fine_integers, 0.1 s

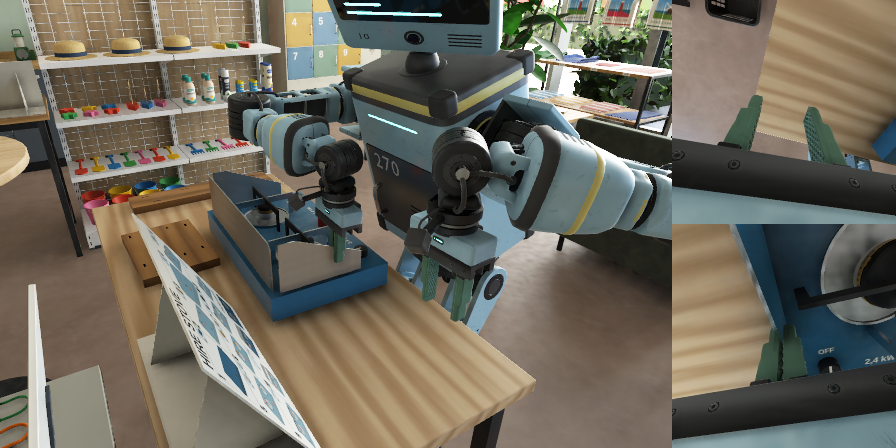R 315 72 112, 1 0 -100, -3 -100 0, 2. L 340 403 216, 0 1 -100, 6 -100 -1, 46. Base. Camera 745 780 614, -46 -76 -46, -86 52 0
31505,7205,11241,31394,-462,163,197,34037,40299,21605,-31294,-996,37,4567,0,0,0

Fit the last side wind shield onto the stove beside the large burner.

31504,7193,10892,31387,-465,184,0,34035,40315,21570,-31295,-996,45,4567,-3,0,1
